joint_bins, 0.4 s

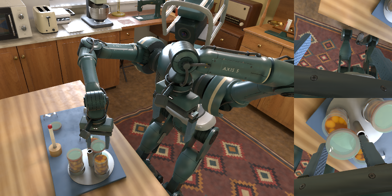R joints 107 11 -107 80 -71 80 21, 489 -9 155, 0 0 -100, 70 -71 0, 57. L joints -24 139 50 96 135 -97 40, 398 242 385, 0 0 -100, 0 -100 0, 110. Torso joints 340. Base. Camera 798 526 818, -58 -57 -58, -73 68 7

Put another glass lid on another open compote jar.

119 117 125 118 124 122 130 119 128 128 128 128 128 128 128 255 128 128 128 128
